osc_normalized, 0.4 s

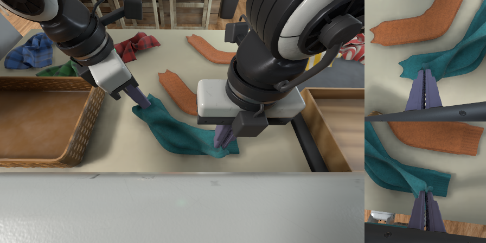R 262 -87 840, 0 0 -100, -1 -100 0, 4. L 371 101 842, 13 -21 -97, -84 -54 0, 3. Base. Head 0 60. Camera 137 0 1145, 50 0 -87, 0 -100 0

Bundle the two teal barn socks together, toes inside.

[0.076, -0.033, -0.115, 0.000, 0.000, 0.000, 0.90, 0.077, -0.033, -0.115, 0.000, 0.000, 0.000, 1.00, 0.000, 0.000, 0.000, 0.000, 0.000]
